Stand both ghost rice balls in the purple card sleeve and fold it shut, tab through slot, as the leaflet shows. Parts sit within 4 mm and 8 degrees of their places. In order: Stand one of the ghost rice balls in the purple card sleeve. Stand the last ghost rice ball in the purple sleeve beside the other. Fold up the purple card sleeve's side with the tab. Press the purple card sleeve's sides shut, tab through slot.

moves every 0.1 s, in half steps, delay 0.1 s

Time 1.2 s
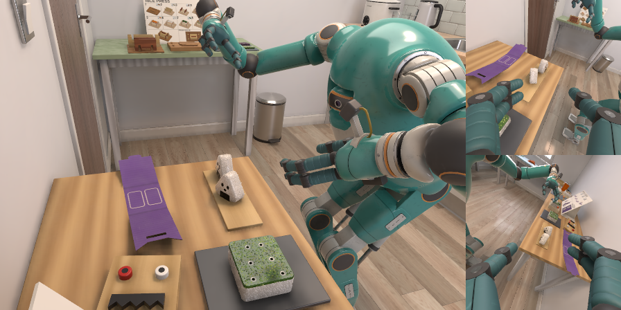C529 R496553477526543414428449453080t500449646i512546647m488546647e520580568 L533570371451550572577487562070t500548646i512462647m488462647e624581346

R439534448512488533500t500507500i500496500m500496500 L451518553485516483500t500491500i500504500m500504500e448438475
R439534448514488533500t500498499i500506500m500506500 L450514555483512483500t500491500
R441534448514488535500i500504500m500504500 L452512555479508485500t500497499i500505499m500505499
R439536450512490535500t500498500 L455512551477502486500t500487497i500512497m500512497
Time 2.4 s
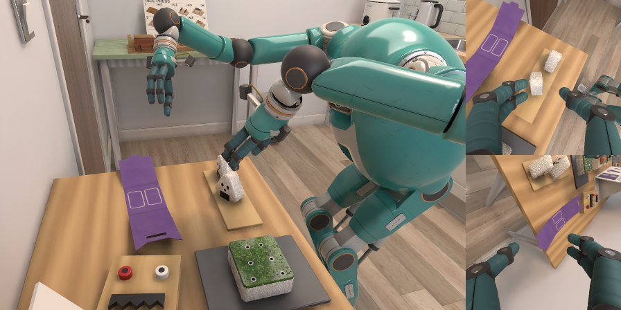C529 R456579448500577436491437423076t500453645i512546647m488546647e509561533 L509583396469588537573498568049t500534645i512467647m488467647e595539341

R458532473512492531500 L489522509482490503500
R465530478510492527500 L492520507484490503500
R475520482507494520500 L494514504488492503500
R483514489503498512500 L496508502492494501500
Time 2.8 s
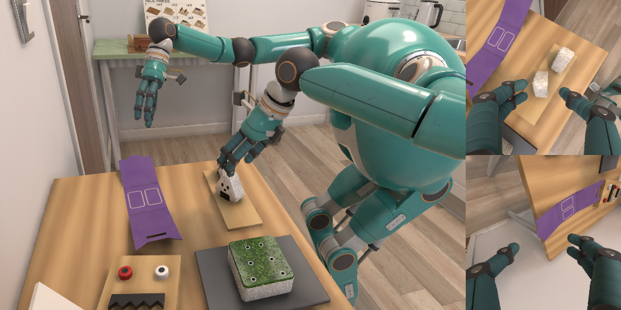C529 R448586443487581443509444418076t500453645i512546647m488546647e509558524 L507588398465591522568508573050t500534645i512467647m488467647e588545342

R490506493501498508500 L498506502496498502500
hold
R500500500
hold
hold
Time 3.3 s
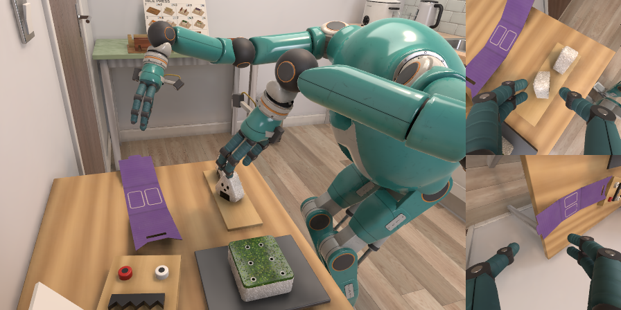C529 R446587442484581444513445417076t500453645i512546647m488546647e510558523 L506589398464591519566511574050t500534645i512467647m488467647e586546342

hold
L494514500500496500500
L488528501500492500500
L486540503
L490544503500496500500
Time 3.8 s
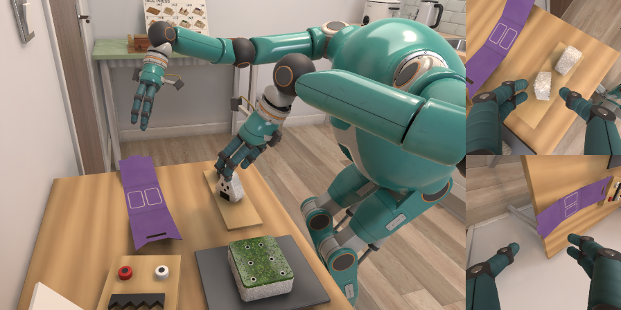C529 R446587442484581444513445417076t500453645i512546647m488546647e510558523 L505592398463591518564511576050t500534645i512467647m488467647e585548342

L494540502
L498526502
L500514500
hold
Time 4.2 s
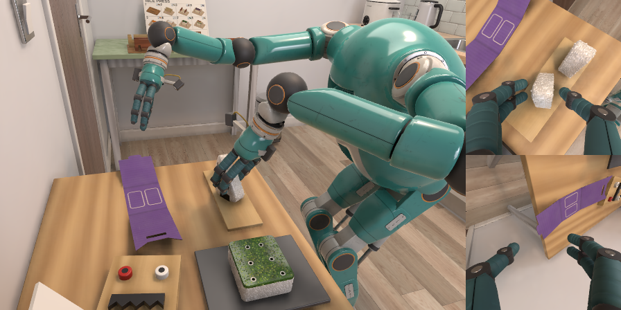C529 R446587442484581444513445417076t500453645i512546647m488546647e509558523 L503600398463591517563511577050t500534645i512467647m488467647e584553343

L500500500
Lt500496500i500504500m500504500
Lt500488500i500512500m500512500
Lt500488500i500512500m500512500
Lt500489500i500512500m500512500
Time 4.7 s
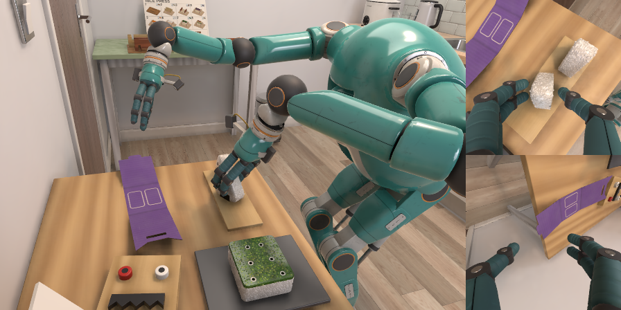C529 R446587442484581444513445417076t500453645i512546647m488546647e509558523 L503601398463591517563511577042t500530645i512471647m488471647e584553343

Lt500497499i500503499m500503499
Lt500495498i500503498m500503498
hold
Lt500494498i500504499m500505499
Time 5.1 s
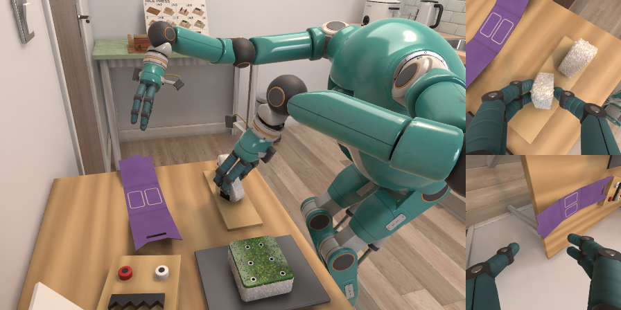C529 R446587442484581444513445417076t500453645i512546647m488546647e509558523 L503601398463591517563511577027t500523645i512478646m488478646e584553343

Lt500494499
hold
hold
L500482500i500504499
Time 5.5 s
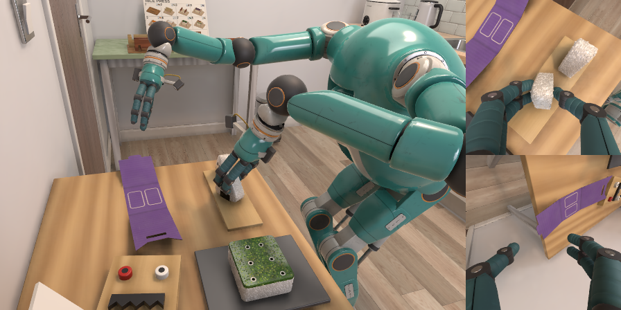C529 R446587442484581444513445417076t500453645i512546647m488546647e509558523 L503601398463591517563511577026t500522645i512479646m488479646e584553343

L500462500
L498438500
L492426499500502500500
L466434496500510500500
